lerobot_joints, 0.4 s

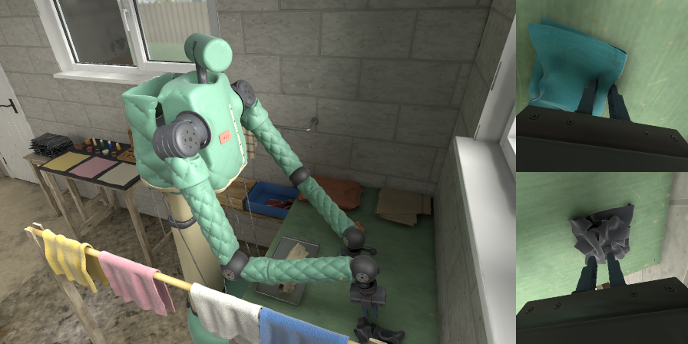R joints 18 5 -3 94 1 -98 -88, 806 -273 936, 24 -7 -97, 97 2 24, 19. L joints 28 15 -53 86 28 -95 49, 698 13 814, 1 8 -100, 2 -100 -8, 22. Torso joints 944. Base. Camera 765 -1029 1974, -37 77 -53, 92 40 -6
{"right_j1.pos": 17.9, "right_j2.pos": 4.8, "right_j3.pos": -3.0, "right_j4.pos": 94.2, "right_j5.pos": 1.2, "right_j6.pos": -97.7, "right_j7.pos": -88.1, "right_grip.pos": 17, "left_j1.pos": 28.4, "left_j2.pos": 15.3, "left_j3.pos": -52.6, "left_j4.pos": 85.7, "left_j5.pos": 27.6, "left_j6.pos": -95.2, "left_j7.pos": 49.0, "left_grip.pos": 20, "t1.pos": 943.7, "forward.pos": 0.0, "left.pos": 0.0, "turn_left.pos": 0.0}

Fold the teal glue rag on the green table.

{"right_j1.pos": 17.9, "right_j2.pos": 4.8, "right_j3.pos": -3.0, "right_j4.pos": 94.2, "right_j5.pos": 1.2, "right_j6.pos": -97.7, "right_j7.pos": -88.1, "right_grip.pos": 17, "left_j1.pos": 28.3, "left_j2.pos": 15.2, "left_j3.pos": -52.5, "left_j4.pos": 85.4, "left_j5.pos": 27.9, "left_j6.pos": -94.8, "left_j7.pos": 48.8, "left_grip.pos": 15, "t1.pos": 943.4, "forward.pos": 0.0, "left.pos": 0.0, "turn_left.pos": 0.0}
